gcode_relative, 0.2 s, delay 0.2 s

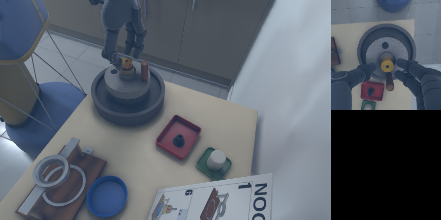R 606 -395 185, 0 0 -100, 47 88 0, 41, tips 0 -32 177, 15 32 178, -15 31 178. Camera 678 -870 577, 7 60 -80, 100 -2 8

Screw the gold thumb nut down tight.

G91 G1 X0.3 Y0.1 Z25.0 A-0.1 B0.1 C0.0 S40.7
